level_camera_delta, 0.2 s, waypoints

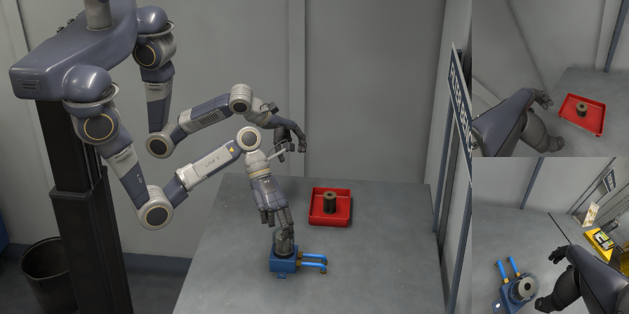R 59 1007 1301, 6 100 -3, 38 -5 -92, 80, tips 15 -1 124, 23 94 125, 6 94 126, -10 40 66, -21 39 59. L 116 978 1618, 22 93 -29, -78 0 -62, 65, tips 15 -7 125, 24 -86 126, 6 -87 126, -10 -41 65, -22 -39 60. Base. Camera 2014, -3 52 85, 100 5 0

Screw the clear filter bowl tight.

R489492473495483492501t500500500i500500500m500500500r500500500l500500500 L500500500500500500501t500500500i500500500m500500500r500500500l500500500 B500500500
